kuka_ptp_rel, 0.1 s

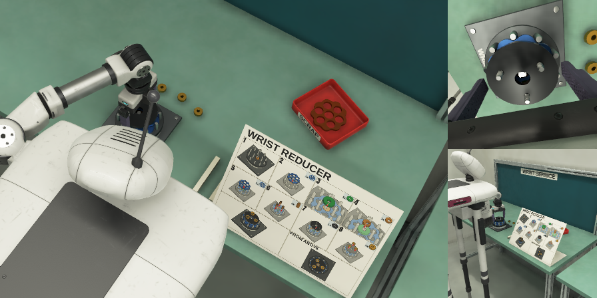R joints -102 101 81 127 75 91 64, 541 222 89, 0 0 -100, 100 -1 0, 110. Torso joints 594. Base. Camera -302 -385 1791, 44 18 -88, 50 -86 7

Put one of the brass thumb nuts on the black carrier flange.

PTP_REL {A1 -0.04, A2 0.40, A3 -0.73, A4 -0.24, A5 -0.75, A6 0.38, A7 -0.14}
